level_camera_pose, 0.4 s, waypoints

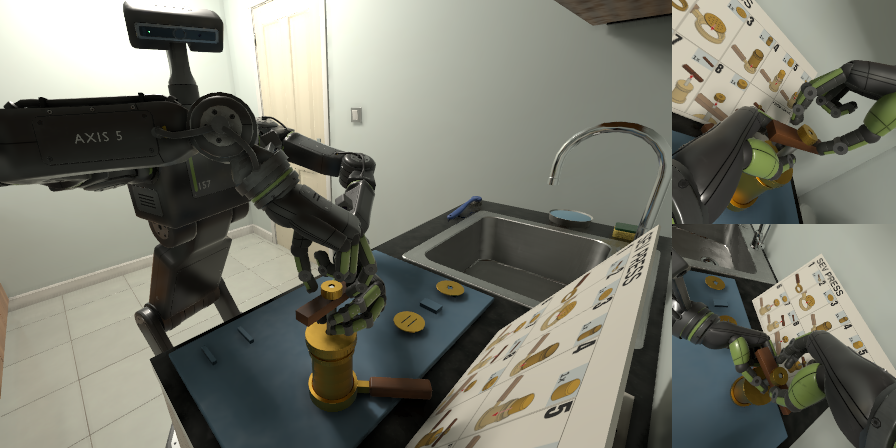R -11 222 346, 0 100 0, 100 0 -6, 36, tips 15 21 124, 24 72 126, 6 72 126, -10 40 66, -21 39 59. L -12 278 342, -58 15 -80, -81 1 59, 5, tips 16 -35 124, 24 -54 125, 7 -55 125, -11 -43 56, -22 -41 51. Base. Camera 420, -1 37 93, 100 3 0
R497556336500600500600500494036t500500500i500500500m500500500r500500500l500500500 L497569336442515420419501559005t500500500i500500500m500500500r500500500l500500500 B500500500

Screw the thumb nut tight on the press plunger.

R497556335500600500600500493007t500509499i499491499m500490500r500500499 L497569336442514420419500559000t500482494i499504499m499511494l501500500
